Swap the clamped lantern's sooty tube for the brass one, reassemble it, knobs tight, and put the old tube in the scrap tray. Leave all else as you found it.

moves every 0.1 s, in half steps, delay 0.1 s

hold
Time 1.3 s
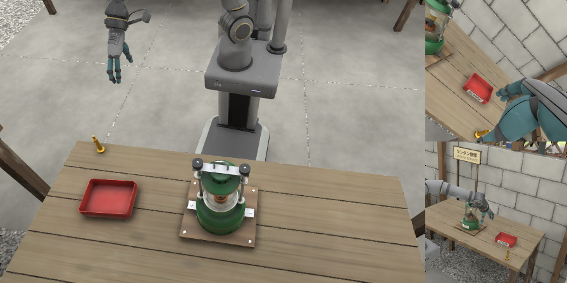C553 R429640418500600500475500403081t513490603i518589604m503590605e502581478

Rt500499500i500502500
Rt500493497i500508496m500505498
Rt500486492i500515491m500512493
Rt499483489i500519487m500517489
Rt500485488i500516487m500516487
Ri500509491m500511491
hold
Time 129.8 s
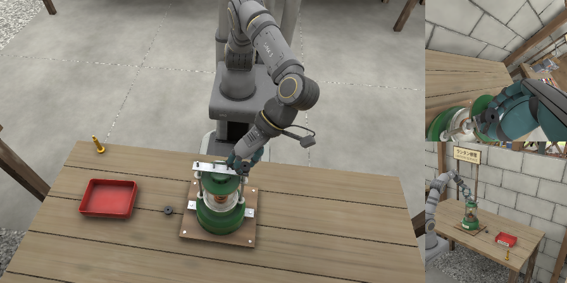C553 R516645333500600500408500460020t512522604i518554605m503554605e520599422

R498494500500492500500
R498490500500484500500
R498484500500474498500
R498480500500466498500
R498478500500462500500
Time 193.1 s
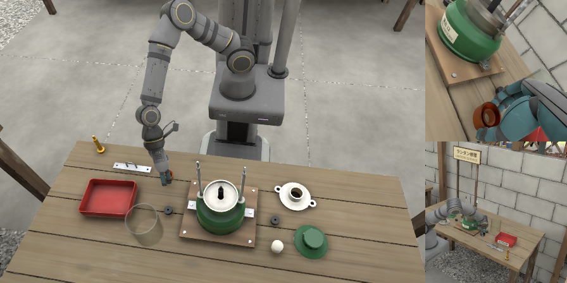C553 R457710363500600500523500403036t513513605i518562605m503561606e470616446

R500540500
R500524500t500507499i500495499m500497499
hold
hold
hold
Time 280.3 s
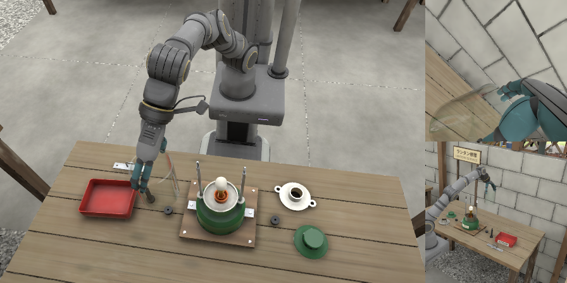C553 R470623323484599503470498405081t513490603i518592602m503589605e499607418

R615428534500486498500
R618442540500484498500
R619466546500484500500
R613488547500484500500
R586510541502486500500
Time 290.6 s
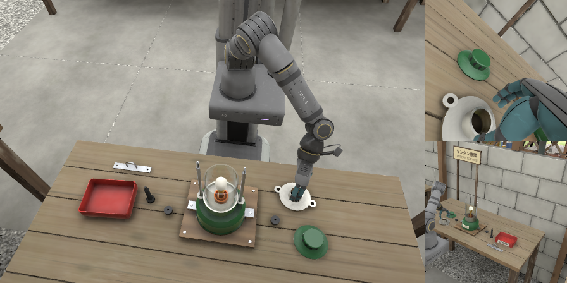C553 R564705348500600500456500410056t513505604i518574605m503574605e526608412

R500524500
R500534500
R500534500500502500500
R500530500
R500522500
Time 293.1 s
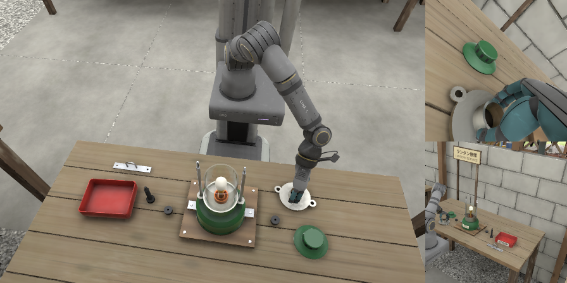C553 R564713348500600500455500411039t513513604i518564605m503565605e529612408

R498476500
R498450500
R496414499
R493388497
R491370495e473448561
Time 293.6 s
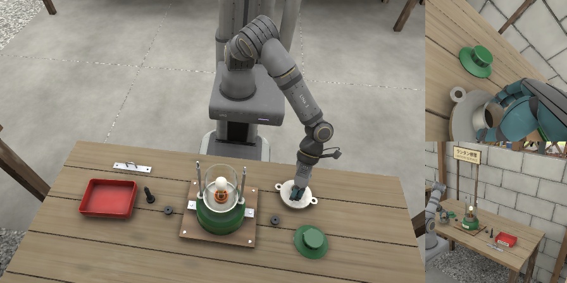C553 R564704348500600500455500411039t513513605i518564605m503565605e527606413

R487362494500498500500e472450563
R480360491500496500500
R474360488
R465362485500494500500
R457366483500494500500
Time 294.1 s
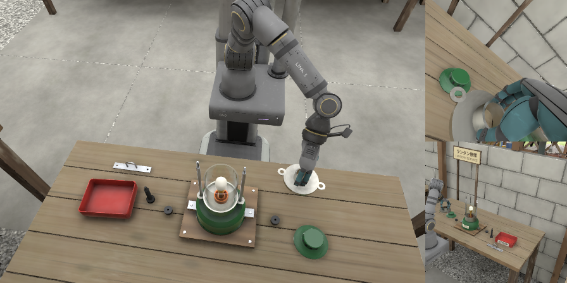C553 R560675346500600500456500410039t513513605i518564605m503565605e522596427

R446372480500492500500
R437376476500490500500
R425384473500488500500
R415392473500486500500
R403404473500486500500
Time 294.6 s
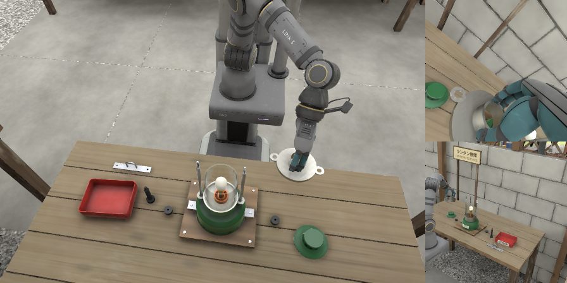C553 R548649342500600500462500407039t513513605i518564605m503565605e520592437

R392414473500484502500
R380430474500482502500
R373446478500482502500
R366466485500482500500
R365484489500482500500e464504502
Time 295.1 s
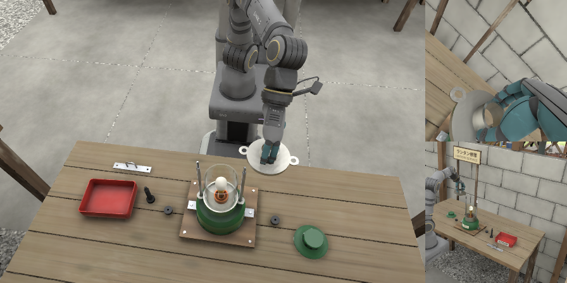C553 R525633336500600500474500404039t513513605i518564605m503565605e516592440

R378504495498482500500
R396520498498486500500t502512498i499493499
R433530501
R464534502500496502500
R486524502
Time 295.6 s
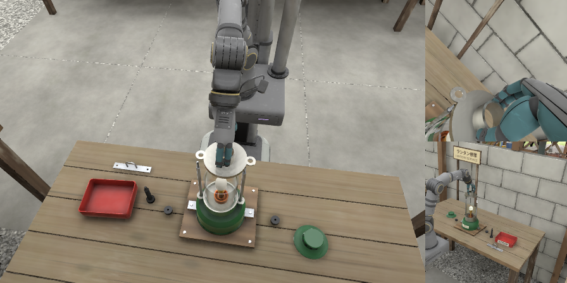C553 R503636335500600499484499401039t513513605i518564605m503565605e510593440

R496512501
hold
hold
Rt500511498m501496499
hold
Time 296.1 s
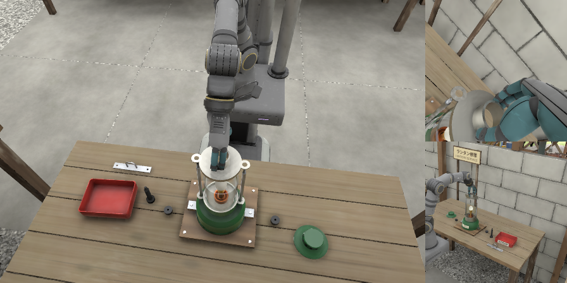C553 R502638335499600499484499401039t514513605i518564605m503565605e510593440

R500504500500498498500
R500512500502496498500
R502520500
R500524498
R500528500
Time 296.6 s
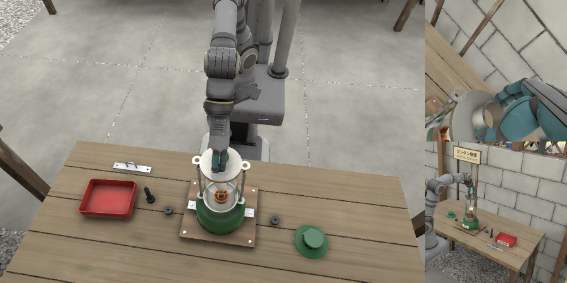C553 R502641335500600500486500401039t513513604i518564605m504565605e510593440

R500534500
R500536500
R500532500
R498522500
hold
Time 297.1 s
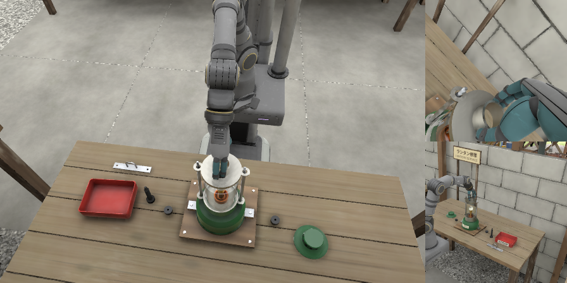C553 R502648335500600500486500401039t513513604i518564605m504565605e509593439

hold
hold
hold
R498506500
R500514498498502500500
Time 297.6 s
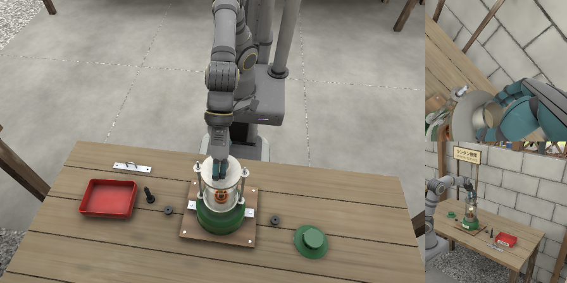C553 R502649335500600500486500401039t513513604i518564605m504565605e509593439

R500526498
R500534498
R500534498t499511499
R500528498
R500520498
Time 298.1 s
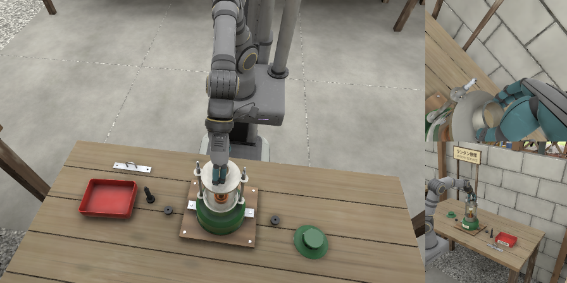C553 R502655335500600499485499401039t513512605i518564605m504564605e509593438

R498516500
R498510500
hold
hold
hold
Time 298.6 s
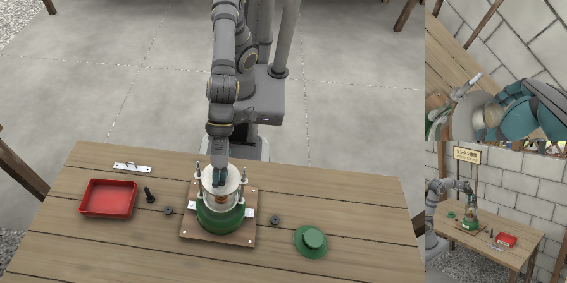C553 R502657335500600499485499401039t513512605i518564605m504564605e508594438

hold
hold
R500500498
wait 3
R500502500t500506500i500497500m500498500
Rt500501500i501500500m500499500
Rt500499500i500501500m500501500
Rt500498500i500502500m500502500
Rt500498500i499502500m500503500
Rt500497500i500503500m500503500
Rt500494500i500508500m500507500
Rt500495500i500507500
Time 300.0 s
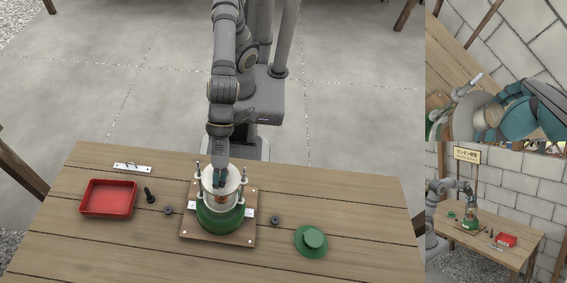C553 R502658335500600499485499401048t513508605i518569606m504569605e508594438

hold
hold
R500486500
R500464500
R502436498t500494500i500506500m500507500
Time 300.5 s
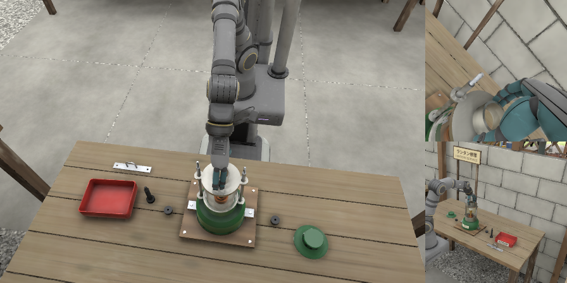C553 R503656335500600499485499401056t513505605i517574606m504573605e509593438

R505410493
R516404487500498500500m500505500
R531416477500496500500
R553448465500492500500
R576482454500490500500
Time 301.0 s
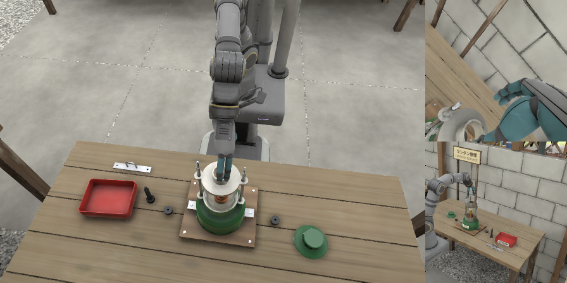C553 R507639332500600499487499401068t513499605i518579606m504579605e509594437

R593516447500488500500
R605544445500486500500e496530436
R607564448500486500500
R608576452500486500500
R605582459500488498500
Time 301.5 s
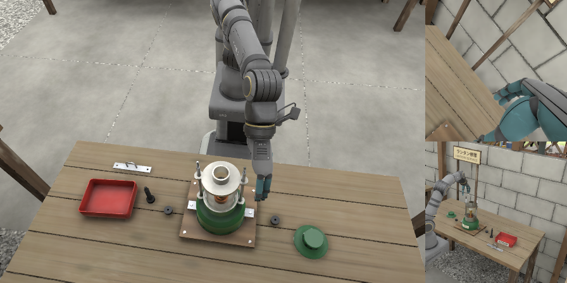C553 R529647321500600500496500400068t513499605i517579606m504579605e509600424

R604590465500488498500
R601594470500488500500
R597598474500488500500
R594602479498490500500
R590606482498490500500
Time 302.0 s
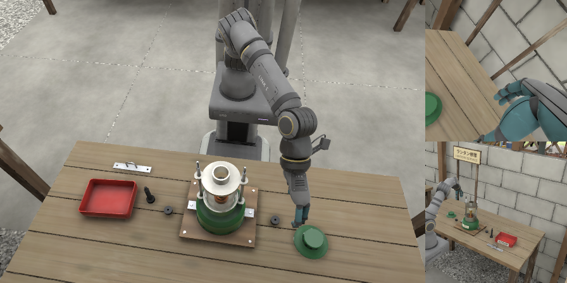C553 R550667314500600500505500400068t513499605i518579606m504579605e516608412

R585610486500490500500
R579614489500492498500
R569616491500494498500e537554456
R558618495498494500500
R542608497
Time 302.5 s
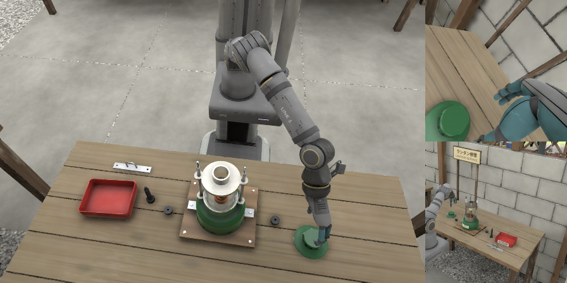C553 R567692312500600500511500401068t513499605i517579606m504579605e524618402

R526588498500496500500
R512560500
hold
hold
hold
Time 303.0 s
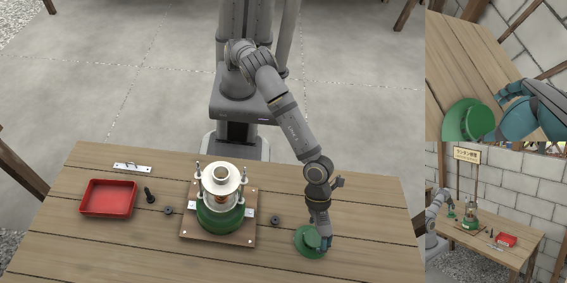C553 R570704312500600500512500401068t513499605i518579606m504579605e528624399

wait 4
R498498500
hold
hold
R498516500
R498534500498502500500
R498542500
R500534500
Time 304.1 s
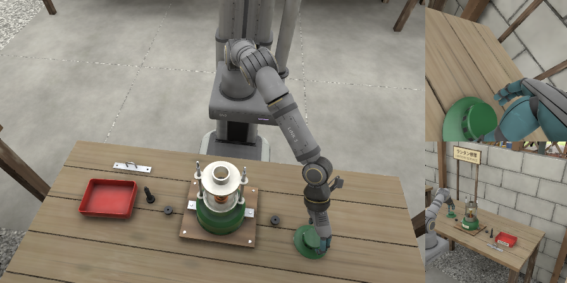C553 R570708312500600500512500401068t513499605i517579606m504579605e530626398

R498520500
R498510500
hold
Rt500501500i500498500m500497500
Rt500503500i500496500m500495500
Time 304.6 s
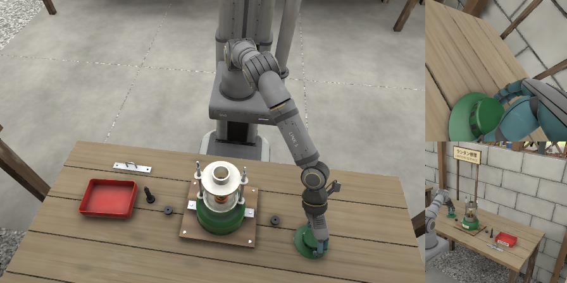C553 R570712312500600500511500401068t513499605i518579606m504579605e530627398

hold
Rt500503500i500496500m500495500
Rt500503500i500496500m500495500
Rt500503500i500496500m500495500
Rt500503500i500496500m500498500
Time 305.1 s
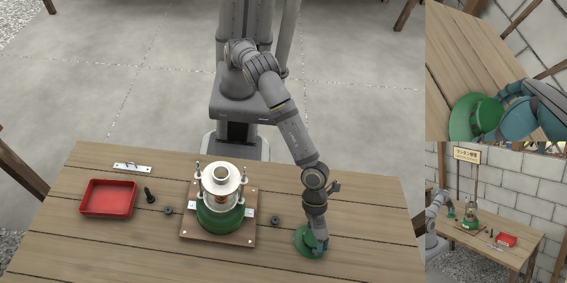C553 R570712312500600500511500401057t513503605i517573606m504572606e530627398

Rt500503500i500496500m500501500
Rt500498500i500496500
Rt500502500i500499500m500498500
Rt500509500i500495500m500495499
Rt501517499i500492499m500493499
Rt501517499i500491499
Rt501517499i500489499m500493499
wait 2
R498476500
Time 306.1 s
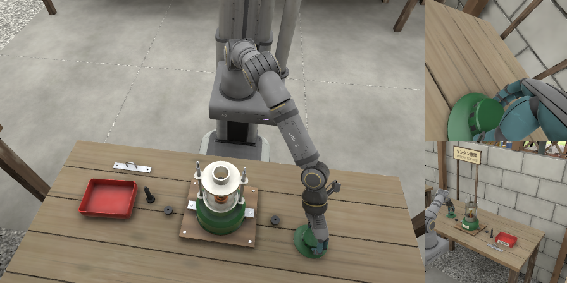C553 R570712312500600500511500401051t513506605i518569605m503570605e530627398

R498448500
R496412501
R492388501
R484370503500502500500
R478362503e466454530
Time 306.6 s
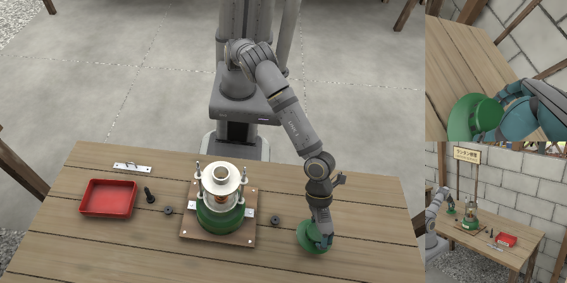C553 R569694312500600499511499401051t513505605i518569605m503569605e527619401

R468360505502504500500
R460362504
R450364506500504500500
R440370507500506500500
R429376511500508500500
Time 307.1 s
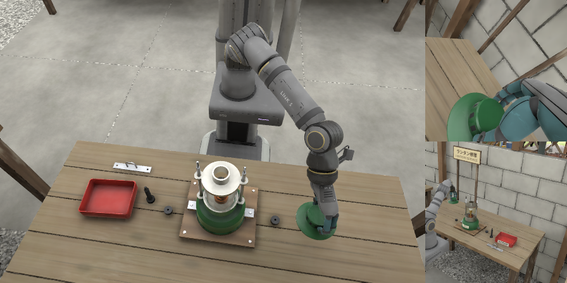C553 R561666313500600500508500400051t513505605i518569605m503569605e520610409

R421382515500508500500
R410390520500508500500
R403398524500510500500
R393410529500510500500
R388420534500512500500
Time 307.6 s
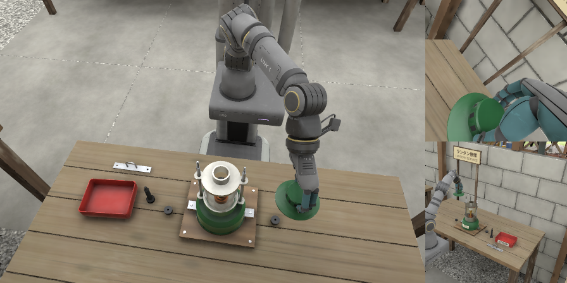C553 R542643317500600499501499400051t513505605i518569605m503569605e514603418

R381434541500512500500
R378444548500514500500
R377460556502514500500e476470567
R378472562502516500500e485470569
R386492563502514500500e495472570
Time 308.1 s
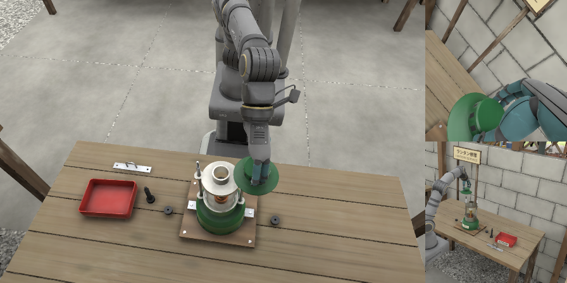C553 R516632327500600499492499400051t513505605i518569605m503569605e509596431

R402508560500514500500e508476564
R430522544
R458530527500506502500
R480522513
R491512506
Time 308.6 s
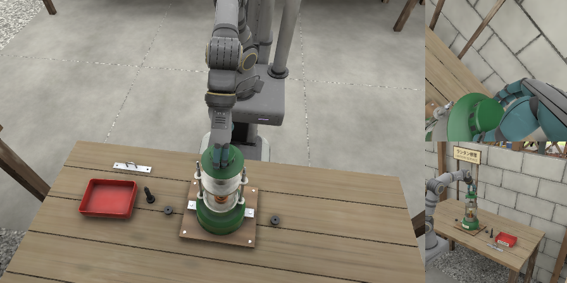C553 R502636336500600499485499401051t513505605i518569605m503569605e510593440

hold
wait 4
R500500500t500517498i499490499m501493499
R502500500
hold
hold
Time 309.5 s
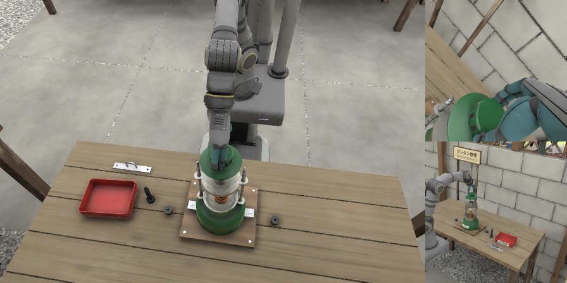C553 R502636336499600499485499401051t513506604i518569605m504570605e511593441

hold
R499506496
R499516494
R499530494
R499538496
R500538498
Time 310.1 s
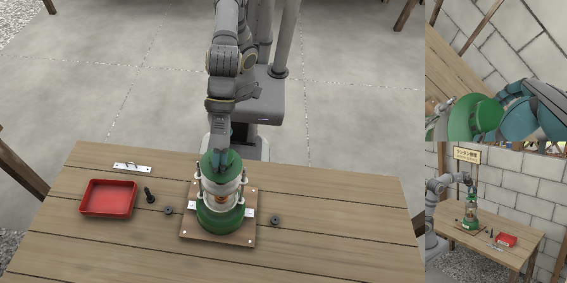C553 R502640335499600499485499401051t513506604i518569605m504570605e510593440

R498536500
R498532500
R498532500
R500538500
R500544500
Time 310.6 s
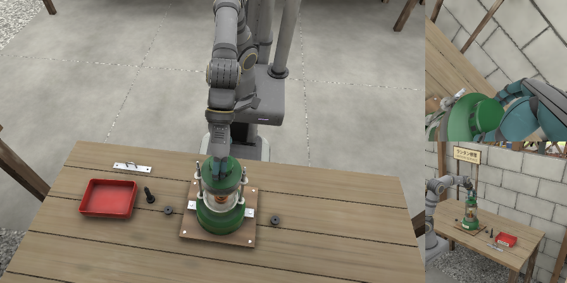C553 R502648335499600499485499401051t513506604i518569605m504570605e510593439

R500540500
R500530500
hold
hold
hold
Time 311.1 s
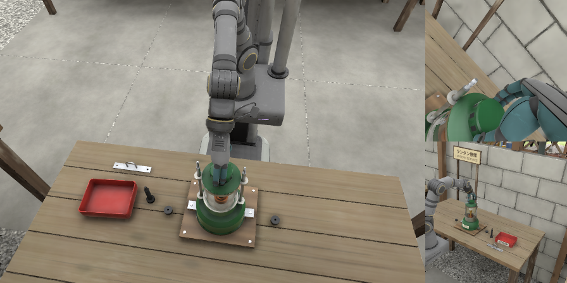C553 R503654335499600499485499401051t513506604i518569605m504570605e509593439

hold
R498500498t500509500i500495500m500497500
Rt500501500i500499500m500499500
Rt500499500i500501500m500501500
Rt500499500i500502500m500502500
Rt500498500i500502500m500503500
Rt500498500i500503500m500503500
Rt500494500i500508500m500508500
Rt500496500
Rt500498500
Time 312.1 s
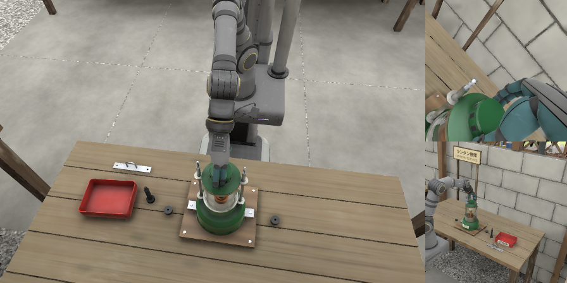C553 R502654335499600499485499401064t513500604i518576606m504576606e509593439

hold
R500488500
R500468500
R496444501t500506500i500495500m500495500
R490428502t500512500i500489500m500489500
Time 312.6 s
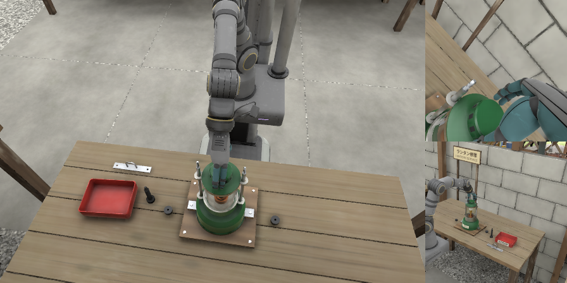C553 R502651335499600499485499401068t513499604i518579605m504579605e509593439

R474430504t500512500i500489500m500488500
R451446508t500512500i500489500m500488500
R421472515t500511500i500488500m499488500
R396500521t500510500i500488500m499488500
R381524529t500509500i500494500m500494500
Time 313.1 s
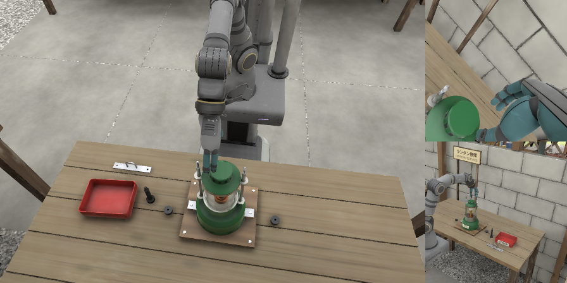C553 R493640337499600499485499401034t513516605i518562606m503562606e508593441

R376542536t500503500i500496500m500496500
R379552542t500503500i500498500e457510513
R384560545502502500500i500496499m500497499
R386564548t501507498i500493498m500496498
R391570554t500501500i500500499m500499500
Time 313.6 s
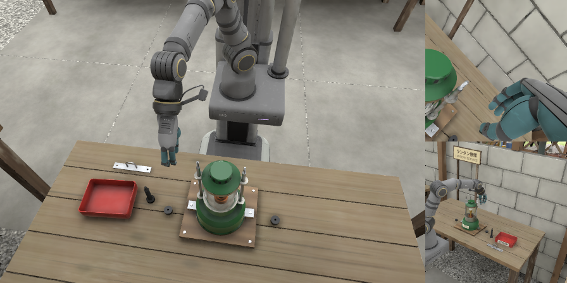C553 R468649345500600500485500401020t513522605i518555605m503555605e499595443

R396574557i500502500m500501500
R400578560m500502501
R407580561
R409584563
R415586564i500500501
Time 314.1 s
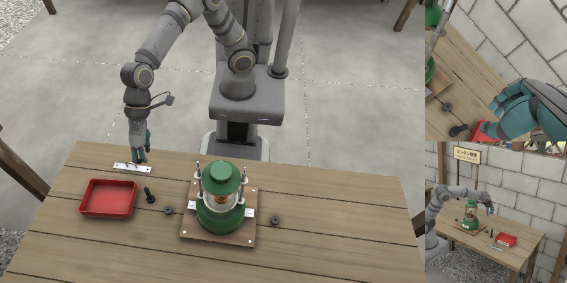C553 R446666357500600500484500401020t513523605i518555605m503556605e488599447

R417590566
R424594567
R430598568
R437602565500502500500
R446604557
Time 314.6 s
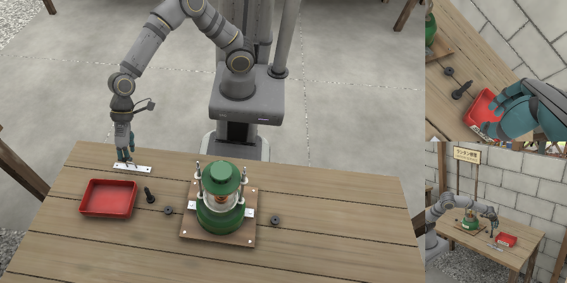C553 R429686371500600500484500401020t513523605i518555606m503556605e476608453

R459596545
R474580528500500500500
R486556516
hold
hold
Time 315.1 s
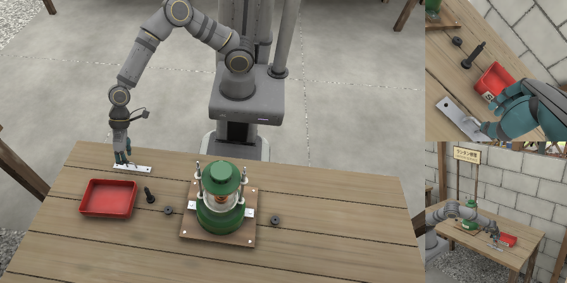C553 R422703379500600500484500401020t513523605i518555606m503556605e468616455

hold
R502500498
hold
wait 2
R502516500
R502532500
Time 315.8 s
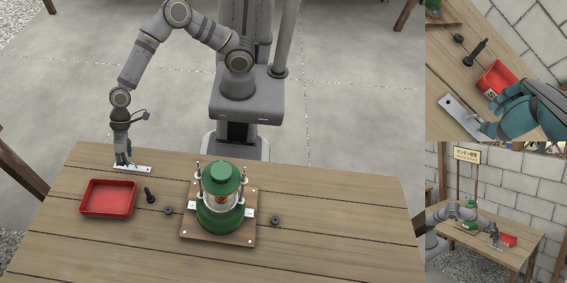C553 R422704379500600500484500401020t513523605i518555606m503556605e468617455

R502540498
R502534498502498500500
R502522498
hold
hold
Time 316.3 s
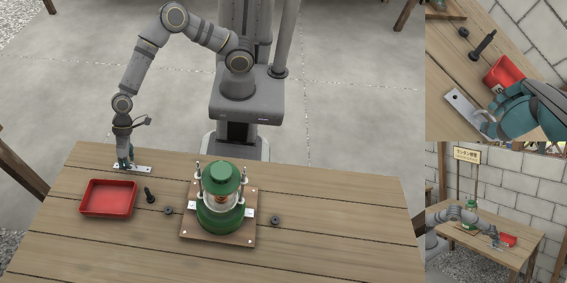C553 R423710379500600501485501401020t513523605i518555606m503556605e466620454

R500500500t500503500i500496500m500497500
Rt500506500i500494500m500495500
Ri500493500m500495500
Rt500505500i500493500m500495500
Rt500505500i500493500m500495500
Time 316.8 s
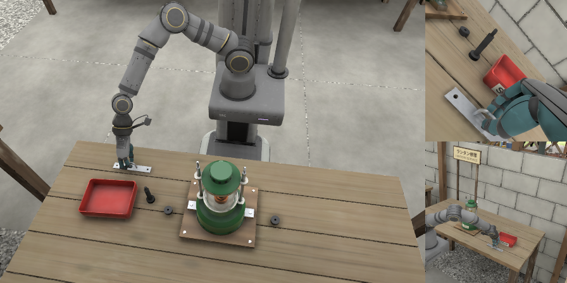C553 R423711379500600501485501401009t513528605i518549606m503550605e466620454

Rt500505500i500493499m500495500
Rt500505500i500495499m500494500
Rt500501500i500498499m500494500
Rt500505498i499496499m500499499
Rt501509497i499494498
